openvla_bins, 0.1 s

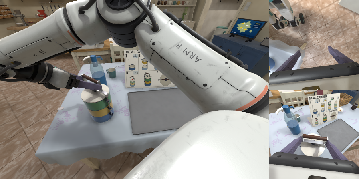R -209 -30 452, 37 12 92, 85 36 -39, 107. L -519 263 153, 0 74 67, -80 40 -45, 128. Base. Head -37 42. Camera 1306, 0 -74 -67

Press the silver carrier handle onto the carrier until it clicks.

128 130 130 128 128 128 193 128 128 128 128 128 128 255 128 128 128 128 128
